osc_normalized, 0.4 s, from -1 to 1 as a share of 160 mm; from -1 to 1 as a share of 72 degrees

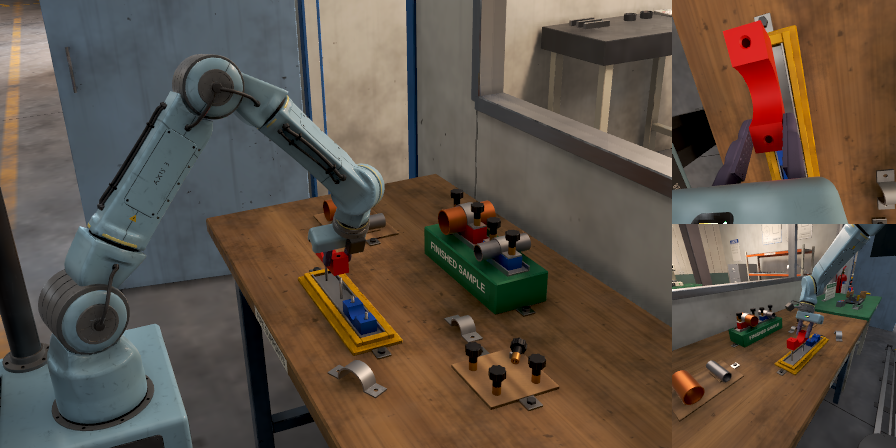R 555 136 103, -1 44 -90, 100 0 -1, 31. Base. Camera 102 -1126 774, 30 86 -41, 93 -35 -6

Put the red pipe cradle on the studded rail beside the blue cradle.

[0.008, -0.006, -0.014, 0.000, 0.000, 0.000, 1.00, 0.000, 0.000, 0.000]
